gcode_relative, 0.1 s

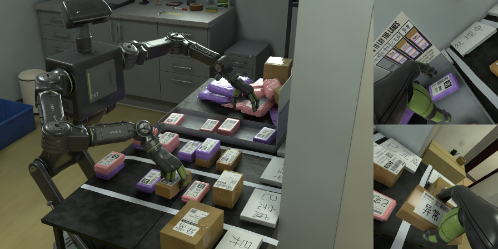R 552 -140 146, 7 1 -100, 100 3 7, 60, tips 15 8 125, 23 83 125, 6 83 125, -10 43 56, -22 42 51. L 500 502 181, 7 1 -100, -99 -9 -7, 88, tips 15 5 125, 24 -98 126, 7 -98 125, -10 -40 66, -21 -39 59. Base. Camera 1378 -1248 1073, -51 74 -45, 83 56 -2

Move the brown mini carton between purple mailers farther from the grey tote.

T1 G91 G1 X-0.3 Y-11.3 Z-2.9 A-0.1 B0.2 C0.5 S44.5
